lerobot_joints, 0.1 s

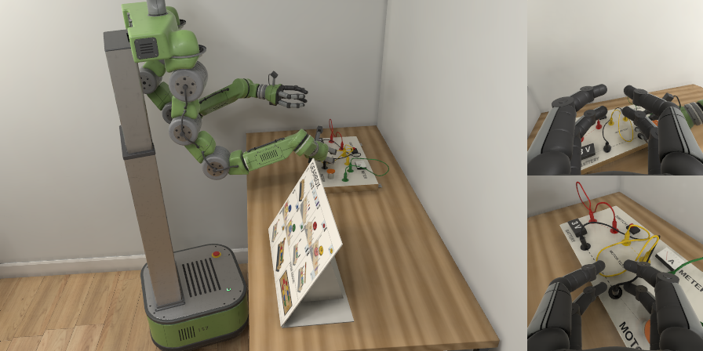R joints 20 -11 32 90 75 -97 62, 573 -191 79, 61 52 -60, 67 -74 3, 25, tips 18 -21 146, 18 20 146, -18 20 146, -18 -20 146. L joints -21 -45 66 94 37 -38 75, 536 -45 272, 81 -58 -9, -58 -82 0, 23, tips 18 19 146, 18 -20 147, -18 -19 147, -18 19 146. Torso joints 679. Base. Camera -102 -1689 980, 23 83 -51, 95 -30 -5
{"right_j1.pos": 20.1, "right_j2.pos": -11.1, "right_j3.pos": 32.3, "right_j4.pos": 89.5, "right_j5.pos": 74.6, "right_j6.pos": -97.3, "right_j7.pos": 61.8, "right_grip.pos": 20, "right_thumb_x.pos": 18.4, "right_thumb_y.pos": -21.2, "right_thumb_z.pos": 146.5, "right_index_x.pos": 18.4, "right_index_y.pos": 19.9, "right_index_z.pos": 146.4, "right_middle_x.pos": -18.4, "right_middle_y.pos": 20.2, "right_middle_z.pos": 145.8, "right_ring_x.pos": -18.4, "right_ring_y.pos": -20.5, "right_ring_z.pos": 146.2, "left_j1.pos": -21.2, "left_j2.pos": -44.7, "left_j3.pos": 65.5, "left_j4.pos": 93.7, "left_j5.pos": 36.7, "left_j6.pos": -38.0, "left_j7.pos": 75.2, "left_grip.pos": 18, "left_thumb_x.pos": 17.9, "left_thumb_y.pos": 19.4, "left_thumb_z.pos": 146.1, "left_index_x.pos": 18.4, "left_index_y.pos": -19.5, "left_index_z.pos": 146.6, "left_middle_x.pos": -18.4, "left_middle_y.pos": -19.1, "left_middle_z.pos": 146.6, "left_ring_x.pos": -18.4, "left_ring_y.pos": 19.1, "left_ring_z.pos": 146.3, "t1.pos": 678.9, "forward.pos": 0.0, "left.pos": 0.0, "turn_left.pos": 0.0}

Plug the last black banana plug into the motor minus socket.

{"right_j1.pos": 20.1, "right_j2.pos": -11.2, "right_j3.pos": 32.4, "right_j4.pos": 89.7, "right_j5.pos": 74.7, "right_j6.pos": -97.3, "right_j7.pos": 61.8, "right_grip.pos": 23, "right_thumb_x.pos": 18.4, "right_thumb_y.pos": -23.0, "right_thumb_z.pos": 146.4, "right_index_x.pos": 18.4, "right_index_y.pos": 22.5, "right_index_z.pos": 146.4, "right_middle_x.pos": -18.4, "right_middle_y.pos": 23.2, "right_middle_z.pos": 145.8, "right_ring_x.pos": -18.4, "right_ring_y.pos": -22.5, "right_ring_z.pos": 146.2, "left_j1.pos": -21.2, "left_j2.pos": -44.7, "left_j3.pos": 65.5, "left_j4.pos": 93.8, "left_j5.pos": 36.7, "left_j6.pos": -37.9, "left_j7.pos": 75.2, "left_grip.pos": 18, "left_thumb_x.pos": 17.9, "left_thumb_y.pos": 19.5, "left_thumb_z.pos": 146.1, "left_index_x.pos": 18.4, "left_index_y.pos": -19.2, "left_index_z.pos": 146.5, "left_middle_x.pos": -18.4, "left_middle_y.pos": -19.2, "left_middle_z.pos": 146.5, "left_ring_x.pos": -18.4, "left_ring_y.pos": 18.4, "left_ring_z.pos": 146.3, "t1.pos": 679.1, "forward.pos": 0.1, "left.pos": 0.0, "turn_left.pos": 0.0}
